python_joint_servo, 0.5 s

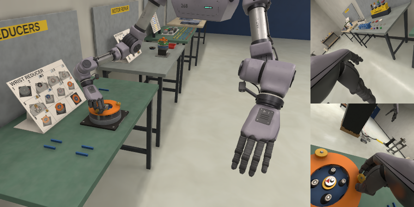R joints 11 23 69 61 -82 -93, 424 -355 97, 1 0 -100, 19 98 0, 30, tips 15 24 125, 22 69 126, 5 69 125, -11 40 66, -27 37 59. L joints 22 23 86 23 -72 -2, 593 425 300, 0 0 -100, -100 0 0, 96, tips 15 12 123, 26 -105 124, 5 -106 125, -16 -106 122, -40 -102 103. Torso joints 732. Base. Camera 1125 490 692, -73 -50 -46, -57 82 3
right.servo_j([0.196, 0.405, 1.210, 1.057, -1.425, -1.615])
right.gripper.move(0.030)
right.move_thumb(0.015, 0.024, 0.125)
right.move_index(0.022, 0.069, 0.126)
right.move_middle(0.005, 0.069, 0.125)
right.move_ring(-0.011, 0.040, 0.066)
right.move_little(-0.027, 0.037, 0.059)
left.servo_j([0.390, 0.400, 1.505, 0.407, -1.254, -0.027])
left.gripper.move(0.096)
left.move_thumb(0.015, 0.012, 0.123)
left.move_index(0.026, -0.105, 0.124)
left.move_middle(0.005, -0.106, 0.125)
left.move_ring(-0.016, -0.106, 0.122)
left.move_little(-0.040, -0.102, 0.103)
torso.move(0.732)
base.move(0.000, 0.000, 0.000)

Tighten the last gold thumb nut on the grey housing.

right.servo_j([0.210, 0.401, 1.190, 1.050, -1.437, -1.628])
right.gripper.move(0.021)
right.move_thumb(0.015, 0.030, 0.125)
right.move_index(0.021, 0.063, 0.126)
right.move_middle(0.005, 0.064, 0.125)
right.move_ring(-0.012, 0.040, 0.065)
left.servo_j([0.390, 0.401, 1.505, 0.409, -1.255, -0.027])
